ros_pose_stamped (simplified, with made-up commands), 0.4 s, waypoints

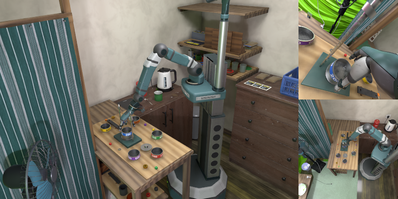R 615 176 111, 0 0 -100, 96 28 0, 66, tips 15 -8 124, 15 102 125, 6 43 74. Base. Camera 659 1692 1116, -13 -88 -46, -98 17 -5
pose: {position: {x: 0.6152, y: 0.1763, z: 0.1114}, orientation: {x: 0.601, y: 0.799, z: 0.000, w: 0.000}}
gripper: {position: 0.0660}
thumb: {thumb_x: 0.0151, thumb_y: -0.0084, thumb_z: 0.1242}
index: {index_x: 0.0151, index_y: 0.1019, index_z: 0.1247}
middle: {middle_x: 0.0063, middle_y: 0.0434, middle_z: 0.0738}
base: {forward: 0.0000, left: 0.0000, turn_left: 0.000}

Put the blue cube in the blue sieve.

pose: {position: {x: 0.5755, y: 0.1072, z: 0.1227}, orientation: {x: 0.611, y: 0.791, z: -0.017, w: 0.024}}
gripper: {position: 0.0661}
thumb: {thumb_x: 0.0152, thumb_y: -0.0092, thumb_z: 0.1236}
index: {index_x: 0.0144, index_y: 0.1025, index_z: 0.1247}
middle: {middle_x: 0.0063, middle_y: 0.0435, middle_z: 0.0734}
base: {forward: 0.0002, left: 0.0000, turn_left: 0.000}
